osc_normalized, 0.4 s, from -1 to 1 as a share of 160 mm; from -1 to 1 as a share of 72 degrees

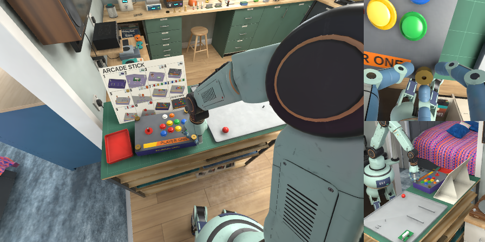R 362 203 77, 0 0 -100, 2 -100 0, 35, tips 0 -25 147, 22 13 147, -22 12 147. Base. Camera 43 219 673, 56 7 -83, 13 -99 0

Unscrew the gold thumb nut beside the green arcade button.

[0.001, 0.000, -0.002, 0.002, 0.000, -0.540, 0.70, 0.000, 0.039, -0.006, -0.037, -0.024, -0.006, 0.037, -0.014, -0.005, 0.000, 0.000, 0.000]
